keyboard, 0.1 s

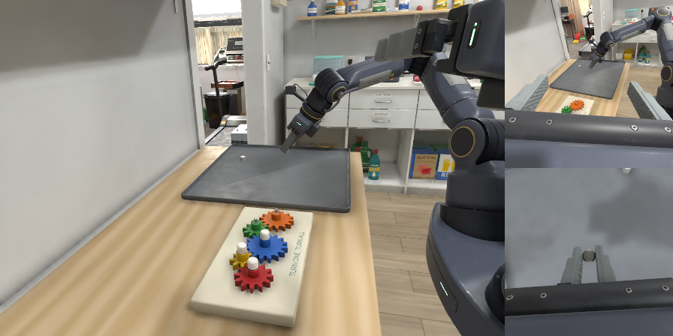R 88 317 974, -51 82 26, 45 0 89, 17. L 188 32 361, -16 13 98, 97 20 13, 110. Camera 424, -1 36 93, 100 4 0

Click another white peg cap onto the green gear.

R> a6 s24 q3 x17
